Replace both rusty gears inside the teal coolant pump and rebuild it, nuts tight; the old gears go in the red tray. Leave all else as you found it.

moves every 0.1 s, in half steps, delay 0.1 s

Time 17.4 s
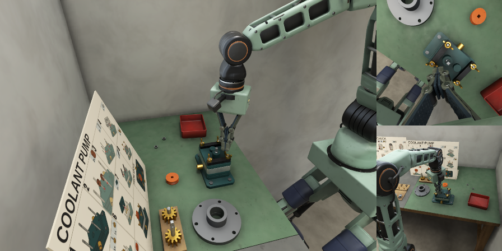C533 R524603382500600500409500541000e607504385

R473496444500520500500
R498518453500520500500
R529530466500522500500
R551522493499522502500
R556506520499520502500
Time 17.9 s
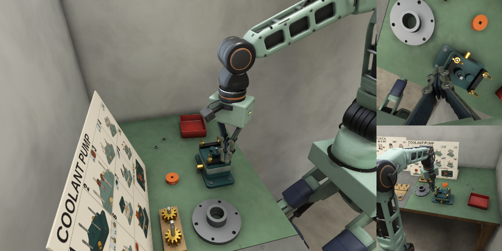C533 R523604370501600501418500557000e605505381

R543498547500522500500
R516500563501522498500
R478500556500522500500
R454498539500522500500
R456482505501522498500
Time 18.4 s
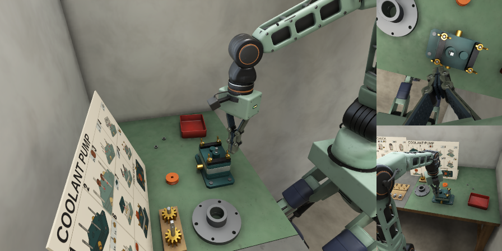C533 R529605382500600500433500574000e611503385

R470470472500520500500
R471476449499520502500
R474494442500522500500
R498518453500522500500
R529530468500522500500
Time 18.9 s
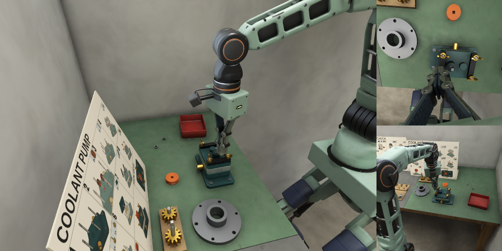C533 R520601372501600500450500586000e604505381

R551520495499522502500
R557508518499520502500
R543500547500520500500
R513498560501522498500
R478500556501522498500
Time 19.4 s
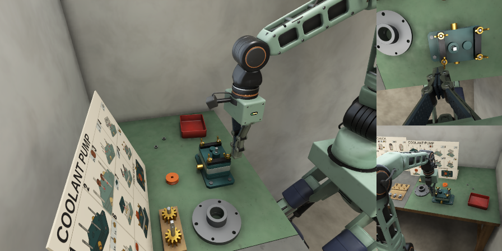C533 R532605376500600500468500595000e612502384

R455498541500522500500
R456484503500522500500
R467470473502522501500
R473476450502520501500
R473494444500520500500
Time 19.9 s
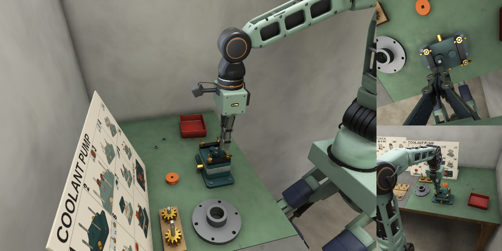C533 R523601379500600500488500599000e607504383

R498518453500522500500
R529530468500522500500
R553522494499522502500
R558506521499522502500
R541498546498520499500
